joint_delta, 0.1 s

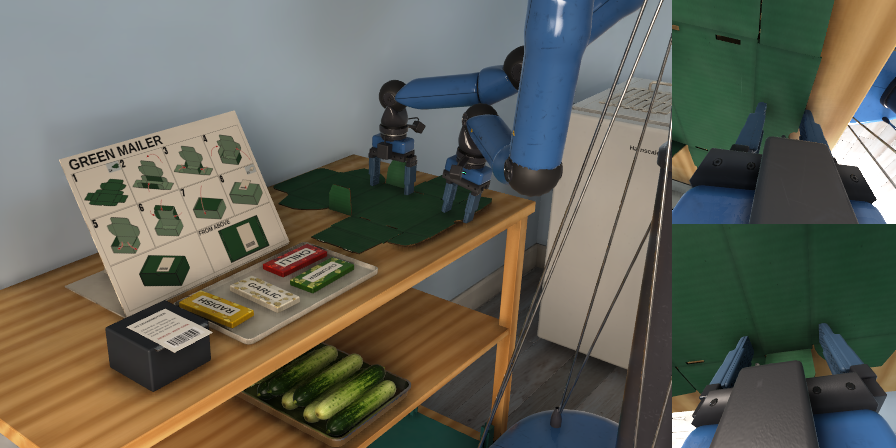R joints -14 37 42 0 -79 -78, 612 -81 15, 0 0 -100, 100 3 0, 92. L joints -42 1 95 -7 -88 -48, 387 -28 19, 19 0 -98, -98 0 -19, 48. Torso joints 737. Base. Camera -523 1486 731, 59 -70 -39, -77 -64 0

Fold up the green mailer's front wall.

R500498473499526493502 L505494519491524497497 T499
